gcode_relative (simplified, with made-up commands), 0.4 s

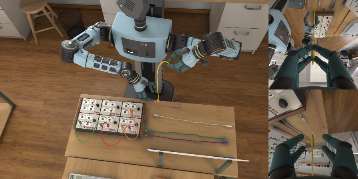R 344 131 141, 15 65 -74, -98 22 -1, 47, tips 19 -32 131, 19 31 131, -19 32 131, -19 -31 131. L 340 229 466, 8 -66 -74, 99 13 0, 0, tips 18 5 131, 19 -6 131, -19 -11 130, -19 8 130. Base. Camera 965 296 1383, -45 -19 -87, -26 96 -8

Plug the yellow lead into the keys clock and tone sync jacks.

T1 G91 G1 X0.0 Y0.0 Z0.0 A0.0 B0.0 C0.0 S47.3
T2 G91 G1 X0.0 Y0.0 Z0.0 A0.0 B0.0 C0.0 S0.3
